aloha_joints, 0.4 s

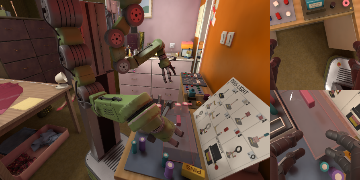R joints 8 10 9 92 96 -140 64, 504 -97 128, 4 64 -77, 100 -6 0, 38, tips 18 -27 147, 18 26 146, -18 26 146, -18 -27 147. L joints 66 -47 46 118 61 -122 84, 265 410 151, 40 12 -91, 21 -98 -4, 126, tips 18 74 147, 18 -74 147, -18 -74 147, -18 74 147. Torso joints 753. Base. Camera 641 -443 495, -58 68 -45, 77 64 -3
[1.144, -0.818, 0.798, 2.051, 1.066, -2.136, 1.473, 1.00, 0.018, 0.074, 0.147, 0.018, -0.074, 0.147, -0.018, -0.074, 0.147, -0.018, 0.074, 0.147, 0.145, 0.183, 0.149, 1.602, 1.678, -2.437, 1.113, 0.30, 0.018, -0.027, 0.147, 0.018, 0.026, 0.146, -0.018, 0.026, 0.146, -0.018, -0.027, 0.147, 0.753, 0.000, 0.000, 0.000]

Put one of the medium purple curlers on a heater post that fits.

[1.147, -0.819, 0.798, 2.052, 1.067, -2.138, 1.471, 1.00, 0.018, 0.074, 0.147, 0.018, -0.074, 0.147, -0.018, -0.074, 0.147, -0.018, 0.074, 0.147, 0.219, 0.386, 0.083, 1.360, 1.597, -2.440, 0.928, 0.30, 0.018, -0.027, 0.146, 0.018, 0.027, 0.146, -0.018, 0.027, 0.146, -0.018, -0.028, 0.146, 0.753, 0.000, 0.000, 0.000]
